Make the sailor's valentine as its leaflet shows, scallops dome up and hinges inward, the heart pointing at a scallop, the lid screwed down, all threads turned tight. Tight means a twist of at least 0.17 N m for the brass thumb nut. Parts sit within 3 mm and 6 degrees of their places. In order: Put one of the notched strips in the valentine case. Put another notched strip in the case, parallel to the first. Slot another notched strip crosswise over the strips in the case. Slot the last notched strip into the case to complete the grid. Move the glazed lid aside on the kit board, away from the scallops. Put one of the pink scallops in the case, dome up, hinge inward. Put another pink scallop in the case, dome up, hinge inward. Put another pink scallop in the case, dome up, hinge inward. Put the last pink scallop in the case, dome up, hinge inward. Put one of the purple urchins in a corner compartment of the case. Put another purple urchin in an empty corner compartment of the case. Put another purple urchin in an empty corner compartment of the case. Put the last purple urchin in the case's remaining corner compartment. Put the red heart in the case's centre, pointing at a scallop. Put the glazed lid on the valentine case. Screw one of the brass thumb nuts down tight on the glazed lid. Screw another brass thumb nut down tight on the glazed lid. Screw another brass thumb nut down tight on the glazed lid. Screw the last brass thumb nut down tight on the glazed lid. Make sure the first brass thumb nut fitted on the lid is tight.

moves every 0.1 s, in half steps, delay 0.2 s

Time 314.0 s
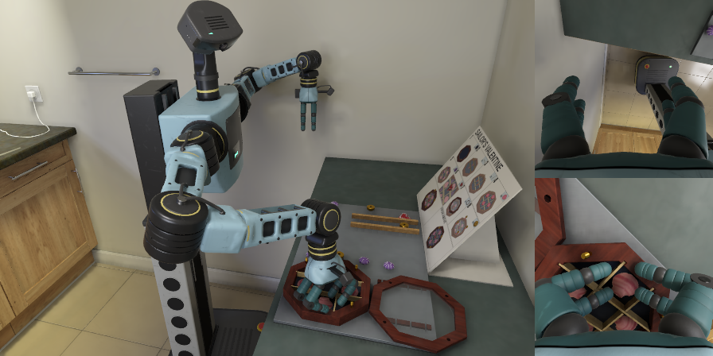C525 R528654406510598482412500453026t519478608i519521608m481522609r481478609e460579378 L532605589500600500490500400112t519566631i519434631m481434631r481566631e475576632

hold
hold
R498492500i500501500m500501500
R498484500
R498472500
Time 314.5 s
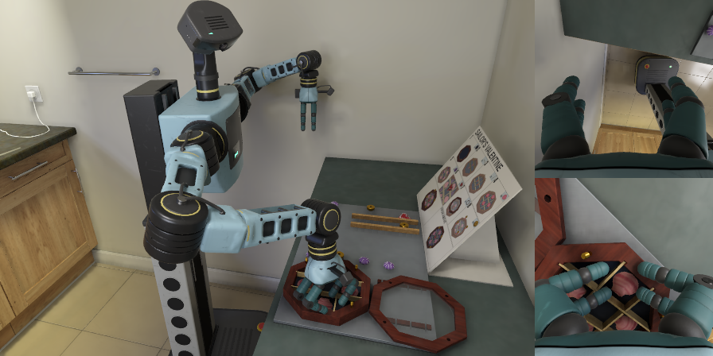C525 R528654406510598482412500453031t519476609i519523609m481523609r481476609e460579378 L532605589500600500490500400112t519566631i519434631m481434631r481566631e475576632

R500466502
R515466511498502500500
R532472521498504500500e546484501
R556480539498506500500e581476510
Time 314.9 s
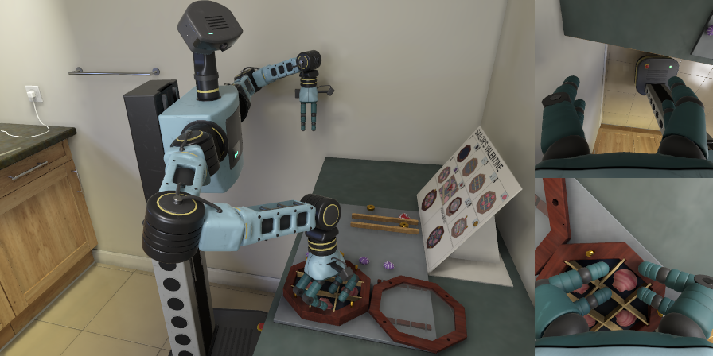C525 R528650406510598482412500453031t519476609i519524609m481524609r481476609e459578378 L532605589500600500490500400112t519566631i519434631m481434631r481566631e475576632

R576486553498506500500e606468520
R589492564498506498500
R595494567498508498500
R597496569498508498500
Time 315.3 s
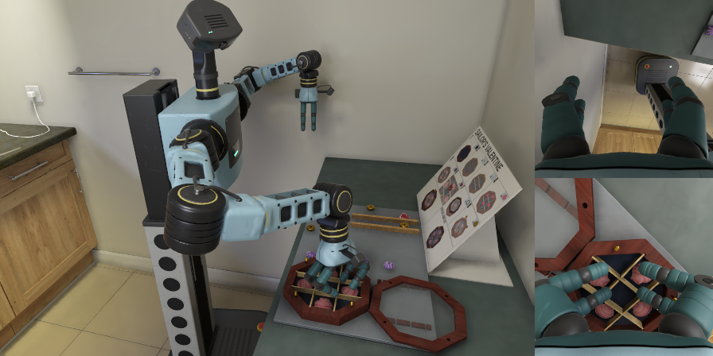C525 R536646412509598481410499456031t519476609i519524609m481524609r481476609e471575379 L532605589500600500491500400112t519566631i519434631m481434631r481566631e475576632

R597502569500508498500
R599506570500508496500
R597510569500508496500
R589516564500508496500
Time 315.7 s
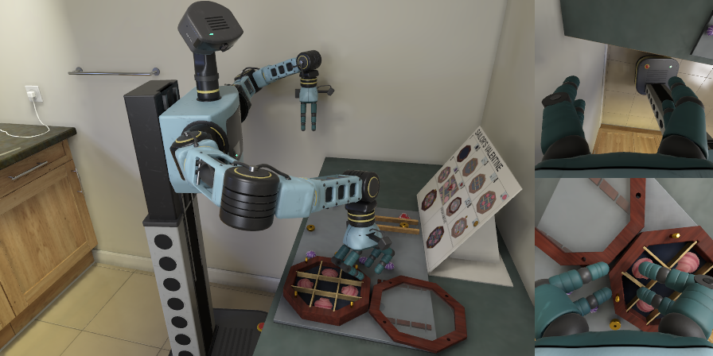C525 R553646423508597479408499460031t519476609i519524609m481524609r481476609e492571388 L532605589500600500490500400112t519566631i519434631m481434631r481566631e475576632

R576522555500506496500
R556528541500504496500
R535532525
R517524510
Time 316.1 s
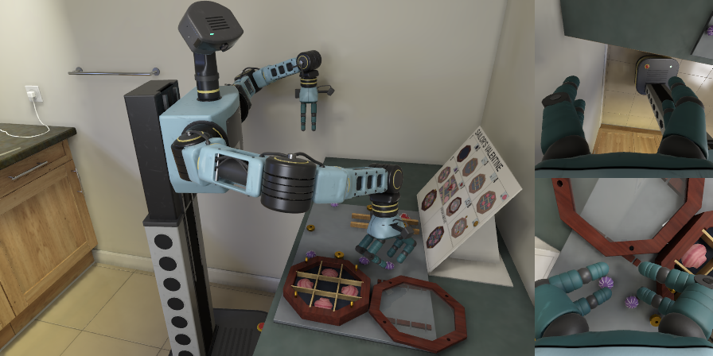C525 R569648435507597478406499465031t519476609i519524609m481524609r481476609e507573401 L532605589500600500490500400112t519566631i519434631m481434631r481566631e475576632

R504514502500500498500
hold
R498500498
hold
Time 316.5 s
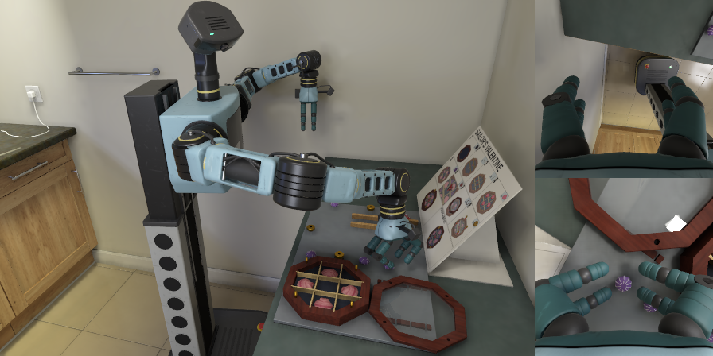C525 R574653439508597478406500466031t519476609i519524609m481524609r481476609e511575406 L532605589500600500490500400112t519566631i519434631m481434631r481566631e475576632

R498502498
R498512498
R500526498
R500530498
